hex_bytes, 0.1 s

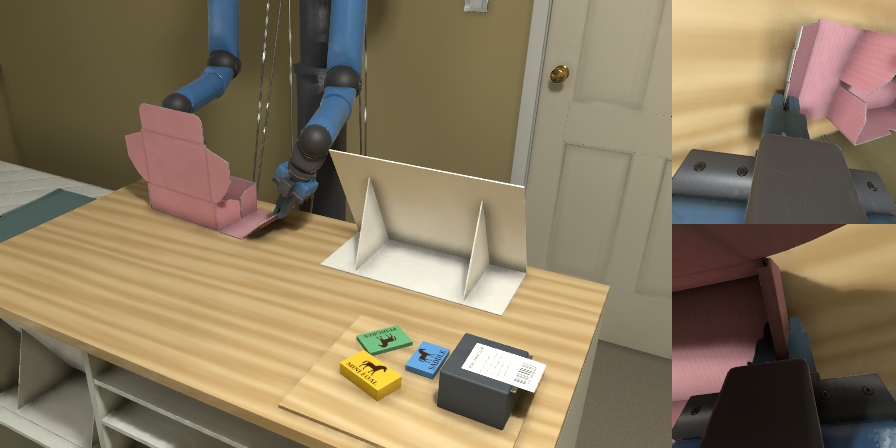R -454 699 1654, -15 96 -21, -83 -1 55, 13. L -132 675 1460, -39 89 23, -75 -46 49, 4. Base. Camera 737, 0 44 90, 100 0 0

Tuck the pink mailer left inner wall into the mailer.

800800800800800800FFF80689C73A8687FC7F0FFE7FD7FD7FD
